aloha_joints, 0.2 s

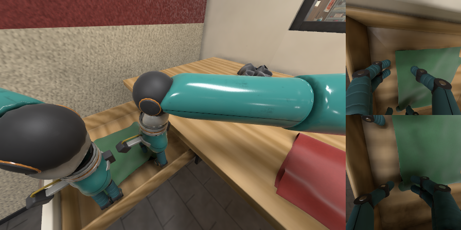R joints 53 20 -65 91 43 -80 44, 400 25 726, 15 13 -98, 84 50 20, 34, tips 0 -28 147, 12 23 146, -12 23 146. L joints 74 43 -103 115 48 -71 -48, 336 140 722, 18 10 -98, 84 50 21, 43, tips 0 24 146, 12 -35 149, -12 -36 149. Torso joints 486. Base. Head -8 40. Camera 193 -12 1052, 76 -11 -64, -14 -99 0
[1.284, 0.747, -1.791, 2.014, 0.845, -1.231, -0.834, 0.34, 0.000, 0.024, 0.146, 0.012, -0.035, 0.149, -0.012, -0.036, 0.149, 0.925, 0.356, -1.142, 1.594, 0.746, -1.397, 0.765, 0.27, 0.000, -0.028, 0.147, 0.012, 0.023, 0.146, -0.012, 0.023, 0.146, 0.486, 0.000, 0.000, 0.000, -0.139, 0.698]

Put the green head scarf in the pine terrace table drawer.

[1.312, 0.777, -1.772, 2.059, 0.890, -1.240, -0.843, 0.25, 0.000, 0.024, 0.146, 0.012, -0.024, 0.147, -0.012, -0.024, 0.147, 0.944, 0.366, -1.119, 1.630, 0.779, -1.443, 0.773, 0.24, 0.000, -0.025, 0.145, 0.012, 0.023, 0.146, -0.012, 0.023, 0.146, 0.486, 0.000, 0.000, 0.000, -0.138, 0.698]
